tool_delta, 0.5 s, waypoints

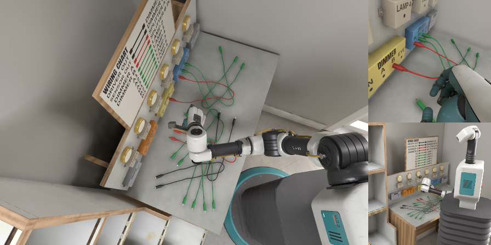R -57 1121 358, -36 91 19, 35 -6 94, 10, tips 17 30 106, 17 65 108, 6 43 74, -10 40 66, -21 40 60. Base. Camera 1985, -6 96 29, 100 6 0

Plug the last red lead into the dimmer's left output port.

R474408536508494499501t500500500i500500500m500500500r500500500l500500500 B500500500
